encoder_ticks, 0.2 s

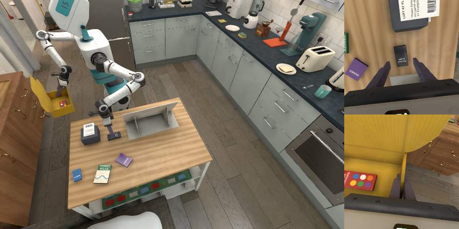R joints 102 8 -128 118 -134 71 127, 457 -39 865, 61 0 -79, 0 -100 1, 9. L joints 97 128 -109 118 -100 81 -19, 169 556 861, 0 -1 -100, -19 -98 1, 76. Torso joints 376. Base. Camera 181 1412 1913, -35 -55 -76, -86 51 2
3209,2142,595,3395,518,2860,3487,9,3156,3500,809,3394,912,2966,1837,76,376,0,0,2048

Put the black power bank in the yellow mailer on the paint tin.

3209,2145,596,3398,514,2859,3491,0,3151,3496,797,3394,903,2953,1845,76,375,0,0,2048
